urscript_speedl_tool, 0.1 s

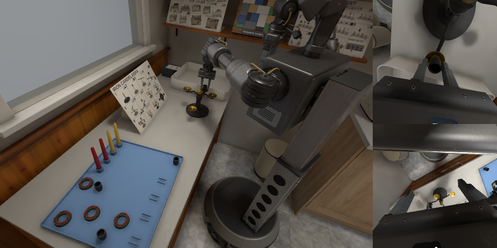R 389 304 844, 0 100 0, -61 0 -79, 110. L 180 638 1179, 0 100 0, -97 0 25, 36. Base. Camera 766, 5 64 77, 100 -8 0

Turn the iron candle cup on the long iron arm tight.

speedl(in_tool([0.000, 0.000, 0.000, 0.00, 0.00, 0.00]), a=5) # right
rq_move(0) # right
speedl(in_tool([0.006, -0.002, -0.004, -0.01, 0.00, -1.39]), a=5) # left
rq_move(172) # left
set_base([0.000, 0.000, 0.00])
